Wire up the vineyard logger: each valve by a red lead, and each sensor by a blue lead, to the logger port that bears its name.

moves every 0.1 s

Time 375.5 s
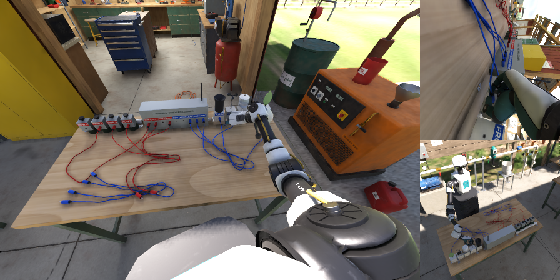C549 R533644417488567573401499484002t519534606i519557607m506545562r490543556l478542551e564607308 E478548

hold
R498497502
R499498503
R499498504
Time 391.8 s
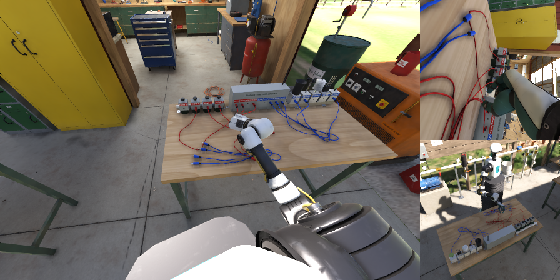C549 R539632392530567568409499541010t515529624i515564625m507544574r490541566l479539559e570623280 E478548

R503503478499532500500
R502503479499533500500
R502503480499534500500
R502503481499534499500
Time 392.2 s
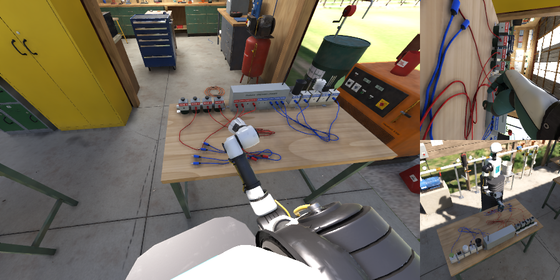C549 R542634384555568549434499575010t515529624i515565625m507544574r490541566l479539559e551630274 E478548

R502503481499535499500
R503503482499536500500
R503503483500537500500
R503503484500537500500
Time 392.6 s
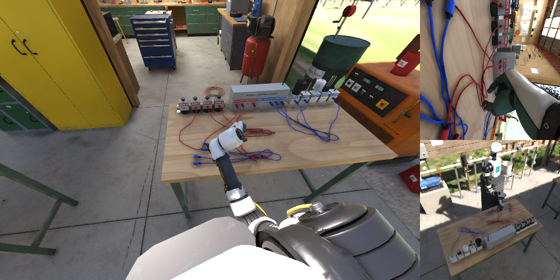C549 R544635376570568519474499597010t515529624i515565625m507544574r490541566l479539559e535630274 E478548

R504503484499537500500
R505503484499538501500
R506504485500537501500
R506507486500536500500
